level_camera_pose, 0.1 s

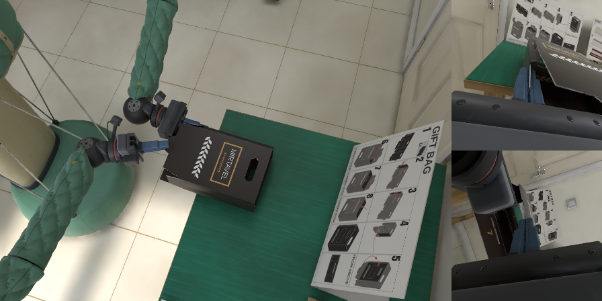R -211 1089 502, 100 -1 9, -1 -100 -6, 1. L -107 1118 562, 94 0 -34, -34 -2 -94, 1. Base. Camera 1969, -4 91 41, 100 4 0
R447772376600499509499400494001 L473779390594500466466498406001 B500500500

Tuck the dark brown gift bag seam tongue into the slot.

R448774376600501509501400500000 L473779390594501466466498406000
